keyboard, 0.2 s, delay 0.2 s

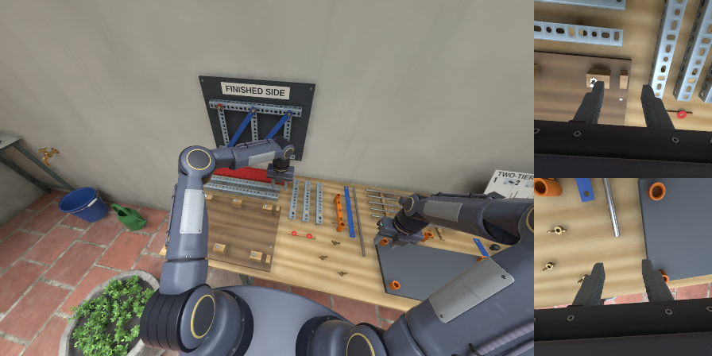R 427 633 270, 0 100 0, 95 0 -30, 44. L 57 630 533, 0 100 0, 98 0 -20, 44. Base. Camera 1593, 0 73 68, 100 0 0

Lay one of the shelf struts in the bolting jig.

R> s1 L> s1 B 13 -29 0.0
